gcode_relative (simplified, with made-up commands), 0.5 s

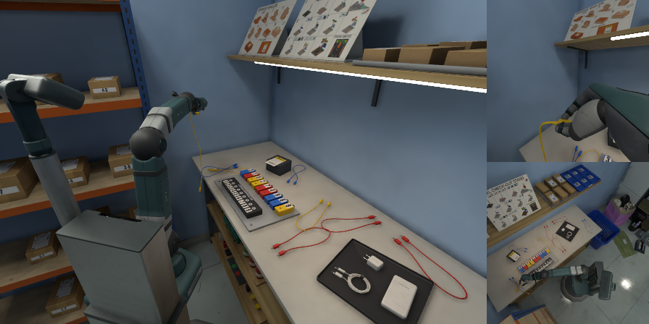R 667 120 431, 51 52 -68, 84 -48 26, 2, tips 16 33 125, 16 56 126, 7 45 63. Base. Camera -438 -438 742, 86 25 -45, 26 -96 -3

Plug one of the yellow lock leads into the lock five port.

G91 G1 X11.4 Y-0.7 Z78.4 A0.3 B-3.1 C0.0 S0.0
